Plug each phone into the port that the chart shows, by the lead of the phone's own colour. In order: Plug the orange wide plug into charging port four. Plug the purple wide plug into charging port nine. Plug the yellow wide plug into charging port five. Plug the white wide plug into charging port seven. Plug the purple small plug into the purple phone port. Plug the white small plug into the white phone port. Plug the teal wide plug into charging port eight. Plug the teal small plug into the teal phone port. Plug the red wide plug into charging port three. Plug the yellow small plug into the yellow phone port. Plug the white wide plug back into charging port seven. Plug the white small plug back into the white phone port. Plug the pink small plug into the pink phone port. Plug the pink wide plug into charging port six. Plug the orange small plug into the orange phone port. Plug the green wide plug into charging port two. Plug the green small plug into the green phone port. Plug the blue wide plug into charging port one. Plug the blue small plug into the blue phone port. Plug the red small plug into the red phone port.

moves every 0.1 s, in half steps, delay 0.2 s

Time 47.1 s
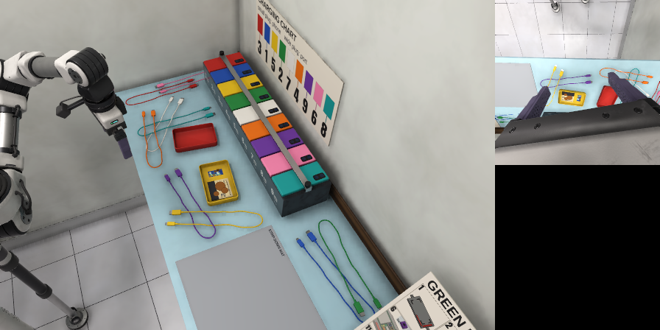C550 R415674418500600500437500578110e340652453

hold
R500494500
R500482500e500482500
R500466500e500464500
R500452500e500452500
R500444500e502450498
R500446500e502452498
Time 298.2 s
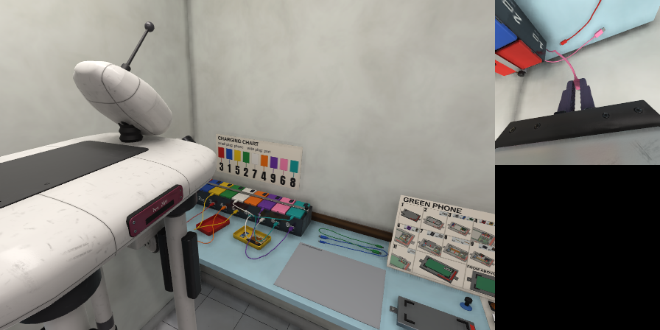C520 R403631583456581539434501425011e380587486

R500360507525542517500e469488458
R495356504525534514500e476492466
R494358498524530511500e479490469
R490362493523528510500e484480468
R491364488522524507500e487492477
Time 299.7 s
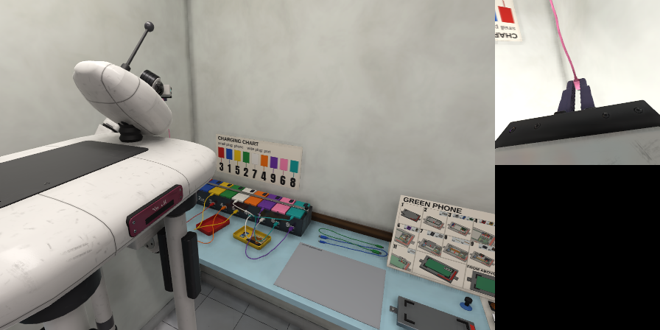C520 R399532575491539592401501490011e371577469

hold
hold
hold
hold
R500500500
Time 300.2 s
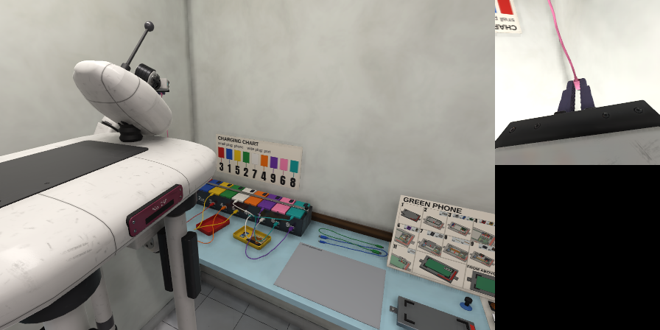C520 R399527574493536593400500492011e372575470

hold
hold
hold
hold
hold
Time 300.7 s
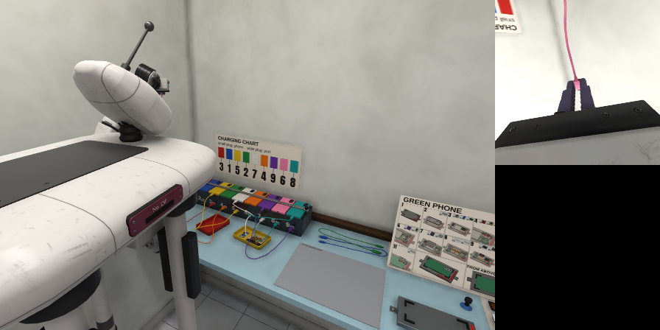C520 R399527574493537593400500492011e372575470

hold
hold
hold
hold
hold
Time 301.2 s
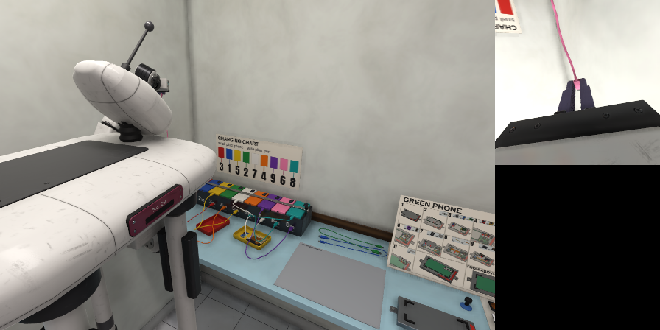C520 R399527574493537593400500492011e372575470

hold
hold
hold
hold
hold
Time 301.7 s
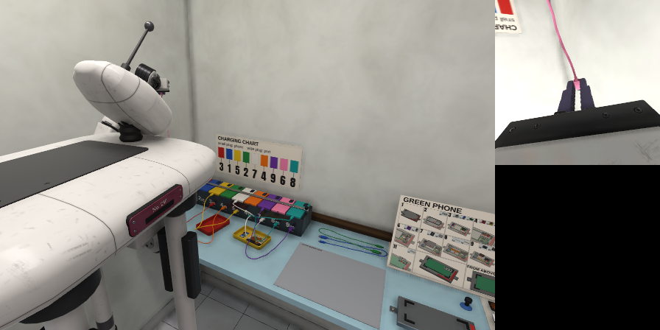C520 R399527574493537593400500492011e372575470

hold
hold
hold
hold
hold
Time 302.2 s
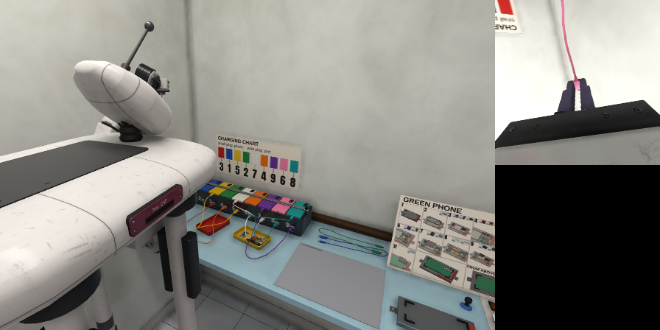C520 R399527574493537593400500492011e372575470

hold
hold
hold
hold
hold
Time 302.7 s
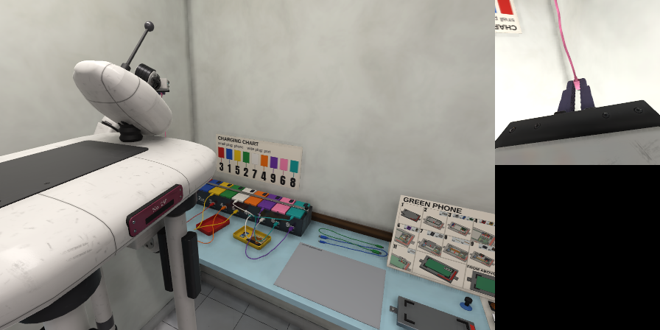C520 R399527574493537593400500492011e372575470

hold
hold
hold
hold
hold
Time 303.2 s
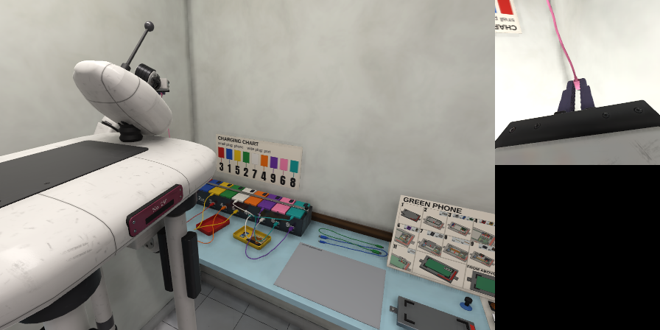C520 R399527574493537593400500492011e372575470

hold
R502498497
R515490487500504500500
R531480473500508500500
R555464454499514502500e516494515
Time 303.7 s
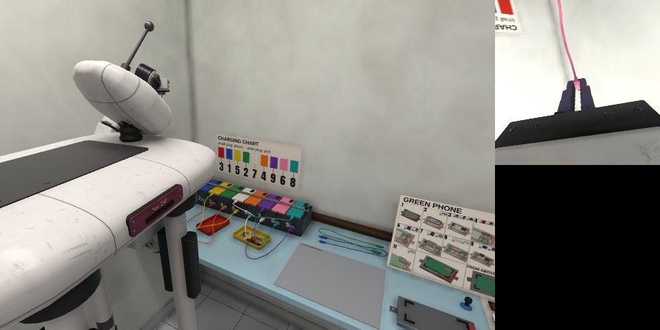C520 R400526573494536593400500493011e372575470

R573452438499518502500
R590446425499522502500
R598444419499524502500e530470510
R604450416499526502500e537474521
R610460418499526502500e538474516
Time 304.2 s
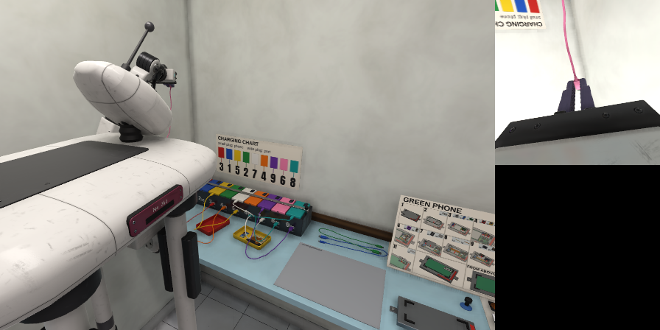C520 R416516559507537593400499507011e376572472

R615472419500524500500e533474510
R618482419500524500500e531476509
R619492420500524500500e531478512
R621498424499524502500e536478512
R622500422500524500500e540478513
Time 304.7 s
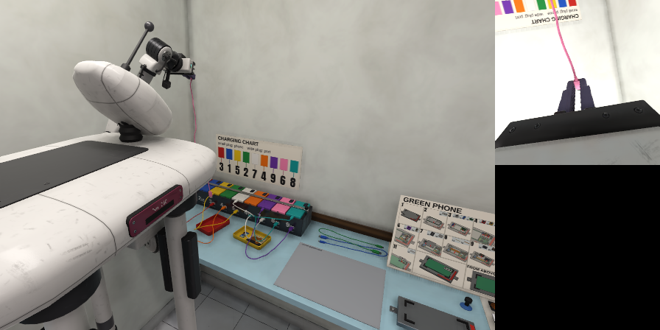C520 R446508538526537589404499529011e384565475

R622500422498524499500e553482526
R622500422498524499500e579490548
R621502424500524500500e605496563
R622502422500524500500e624500562
R622502422500522500500e634500552
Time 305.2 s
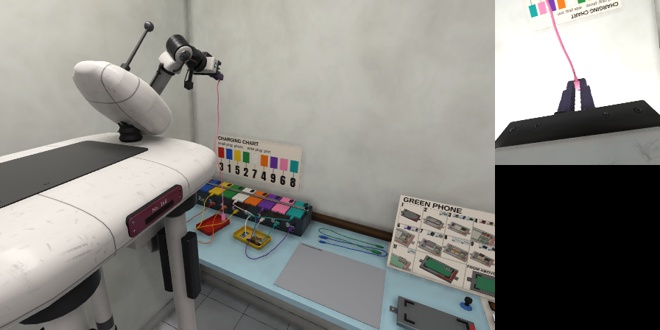C520 R477508519544538581412499548011e397560482

R621506424499522502500e636500539
R619512427499522502500e630502524
R612520432498520503500e613502511
R604524436498516503500e597502501
R597530439496514505500e584502496
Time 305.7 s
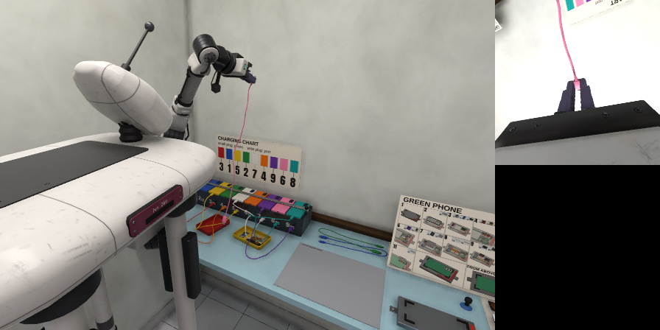C520 R511510498560539570425499566011e436560494

R596536440495514504500e576504493
R595538442495514504500e570504491
R595538442495514504500
R595540442495514506500
R595540442495514506500
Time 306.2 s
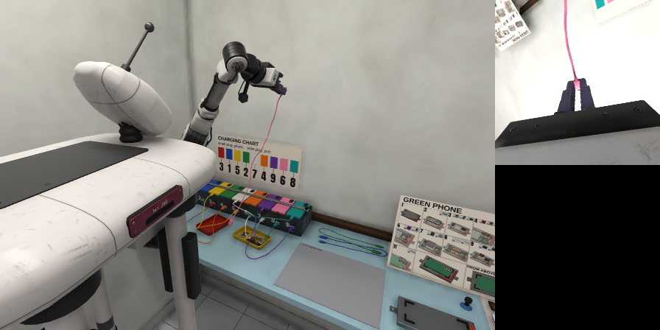C520 R533518484566543562432499573011e452561492

R595540442495514506500
R593540441495514506500
R593540441496514505500
R593544445495514506500
R583564460494510508500e553518483
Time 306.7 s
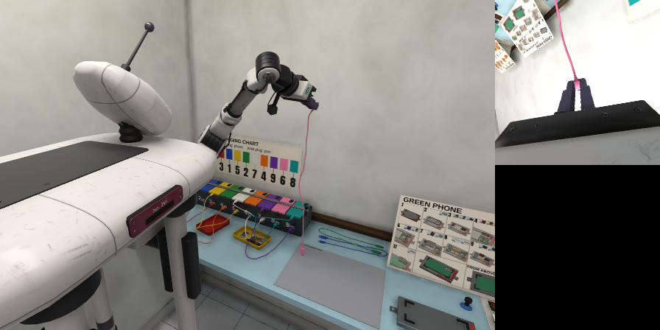C520 R558529469569550552441498581011e470561487

R569586479491504511500e542530497
R541612509489498514500e525544519
R517626533488492519500e510556536
R504634551487488520500e500560543
R500634553487488520500e490554540
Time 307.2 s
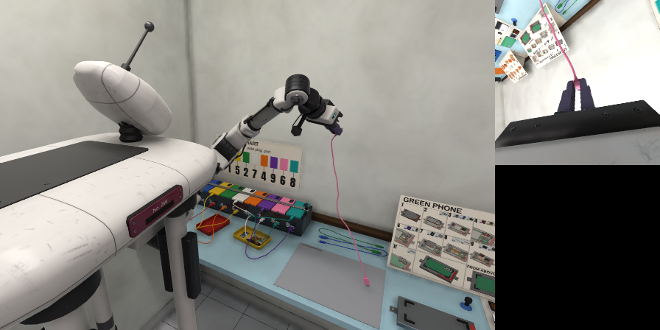C520 R575553465565561546443498582011e482571487

R498634552485488519500e485554539
R497632550485486519500e490558536
R494632554484486518500e492562534
R490630553484486518500e476542532
R483624552485484516500e470536530
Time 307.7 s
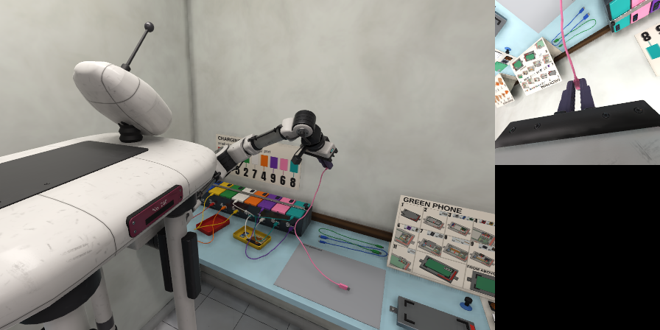C520 R575584477550575544435498576011e480583495

R477616550486484515500e474542528
R472612549487486513500e477552527
R470606552487484513500
R463604552487484510500
R460602552487482510500
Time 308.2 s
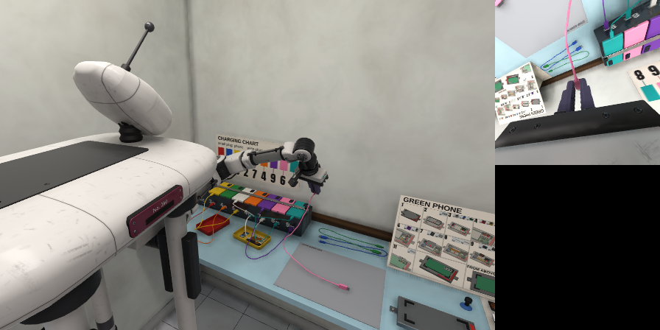C520 R570615491533585540426498567011e474595503

R457600553487482510500e460554522
R454596553487484510500e457550520
R449580554488488509500e451540518
R443562555491490506500
R436546557494492505500
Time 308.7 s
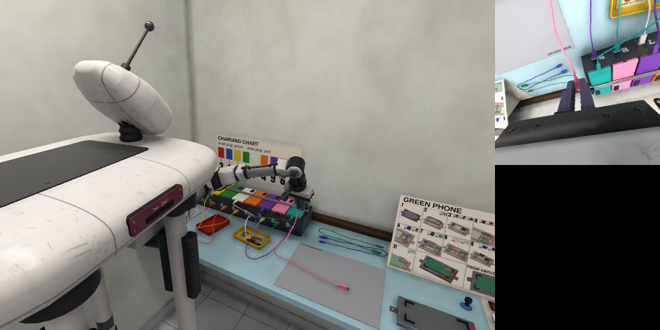C520 R558641505520592534417498555011e464610509

R433536557495494504500
R432534559495494504500e431522511
R433536557495494504500e434522507
R443548552e442528503
R459558544e454534500
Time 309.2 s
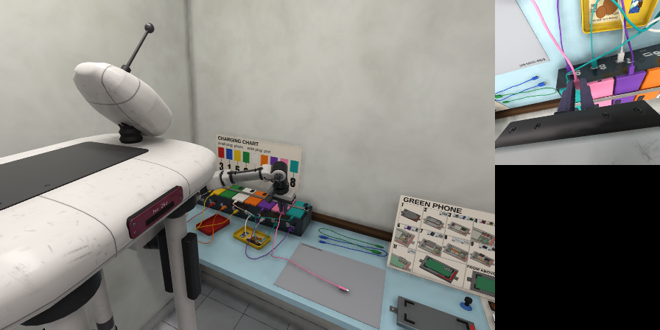C520 R542652520515595529413498550011e448618513

R484546541499500502500e476522499
R502528537e496510499
R507510523
R504502508
hold
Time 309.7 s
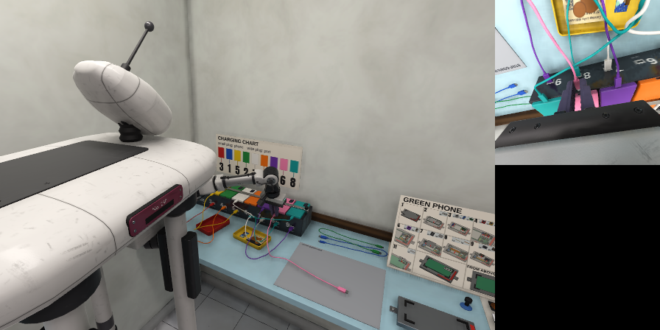C520 R535663530513595527413498549011e439624513

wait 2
R505500504500498497500
R508498509
R509498512
R509500512
R509500512
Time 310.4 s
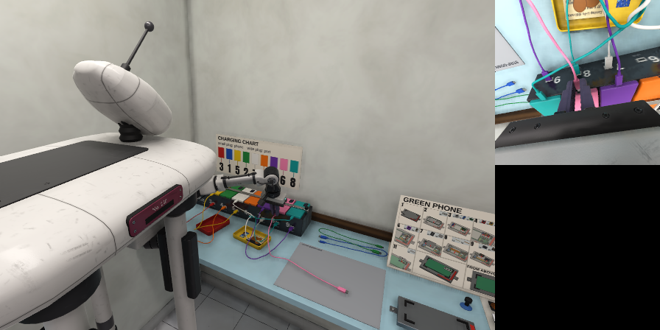C520 R536663531514595528412499548011e439624513

R509500514
R509500517
R511500519
R509502517
R508502516
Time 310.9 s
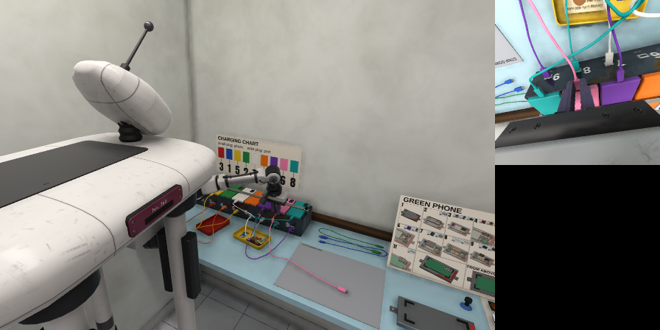C520 R538663533513596526413498549011e442624513

R504502508
R500502503
hold
R500502503
hold
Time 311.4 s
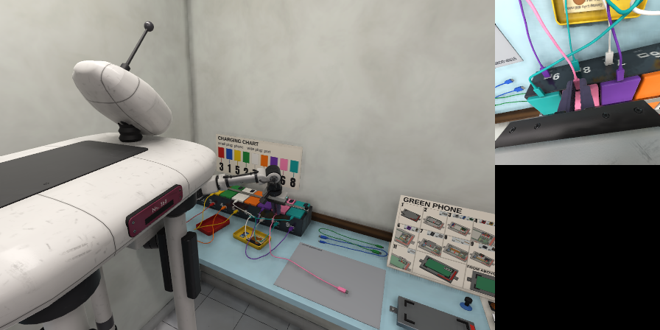C520 R538663533513595527413498549011e441624513

hold
R500500500500500500500
hold
hold
hold
R500500500500500500515
R500500500500500500512
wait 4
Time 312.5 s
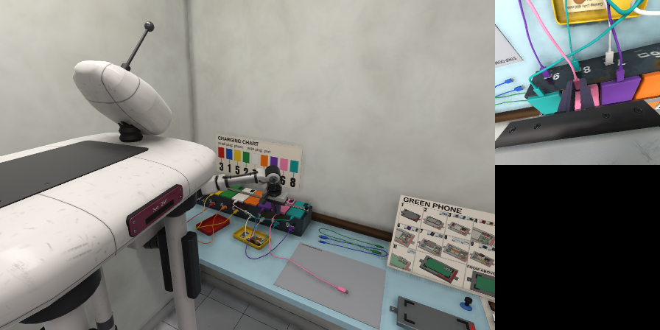C520 R538663533514595527413499549015e441624513

R498494499
R496478492
R495458476501504498504
R499444449503516500500
R510444422503530500500e502476501
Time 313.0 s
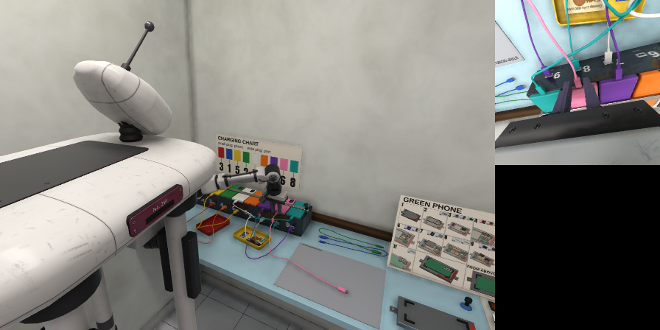C520 R537658531514595527413499549023e441623513

R531462400503546500500e517480501
R550484392504556498500e530494498
R564504387504562495500e544510496
R568508388503566492500e545514494
R568518385502566494500e554518491
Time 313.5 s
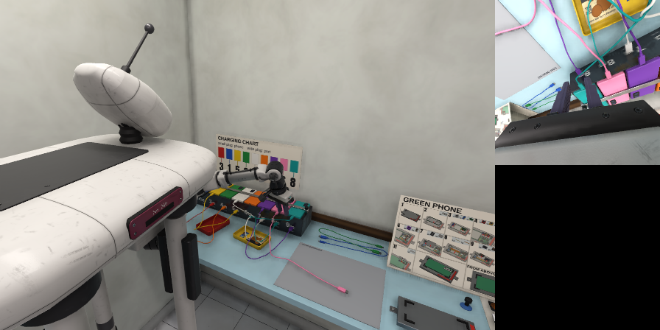C520 R545650510524594523435498576027e444620513

R568512388502566494500e556514490
R569512387500566493500e561516486
R567514390500564493500e563516483
R566524394500560493500e563522480
R561532401500556493500e560524478
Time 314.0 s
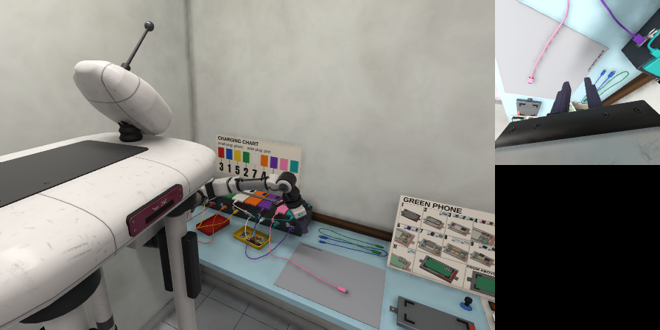C520 R563654481538592506489498599027e458623511

R555540411498548493500
R551548421498542493500
R549556426498540493500
R548558428498538493500
R546558430496536495500
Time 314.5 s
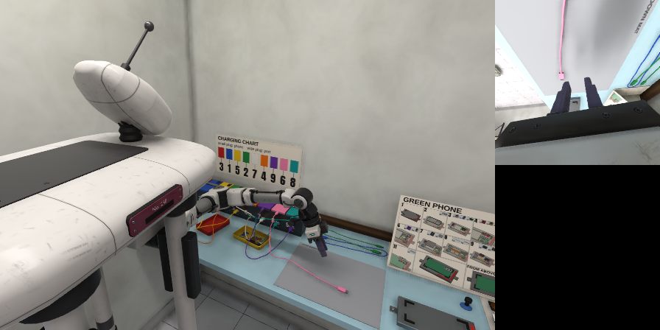C520 R578664457541590487534498594027e473630505

R540552438498532496500e540526470
R532540452498526496500e530516478
R522524469498516496500
R509514484498508499500
hold
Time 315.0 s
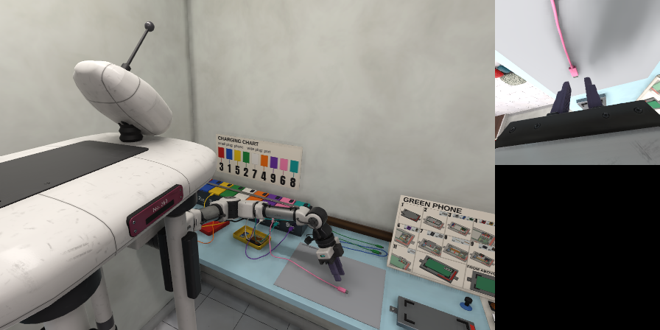C520 R588677442539588474559498581027e484637497

hold
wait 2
R501504498496498495500
R502510497493498490500
R504516495488498486500
R504518495488496483500
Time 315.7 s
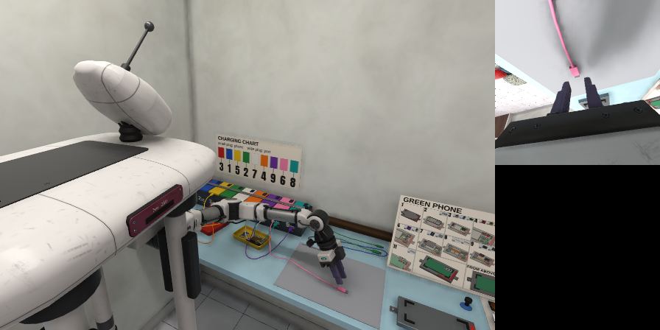C520 R589678441540587472560498580027e485639496

R505520494488496483500
R505520496488496486500
R504524495492498491500
R501526498496500495500
R500518500
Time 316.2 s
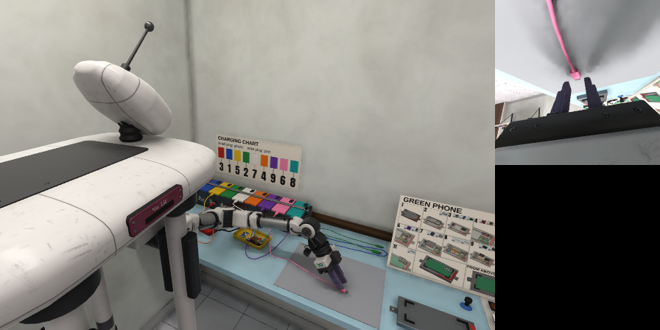C520 R590683439551578465558499582027e478650496

hold
R500500500
R500500500500500500473
hold
hold
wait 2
